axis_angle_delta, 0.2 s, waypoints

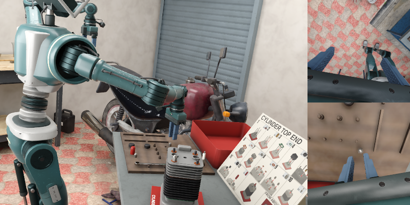R 528 -259 66, 0 0 -100, 13 99 0, 24. L 357 349 371, 0 0 -100, 0 -100 0, 110. Base. Camera -396 -1345 592, 57 78 -26, 82 -56 12

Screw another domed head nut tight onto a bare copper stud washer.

right position: 0.4 0.4 -0.5; rotation: 0.32 -0.95 0.08 0.4
left position: 0.0 0.0 0.0
base: 0.0 0.0 0.0
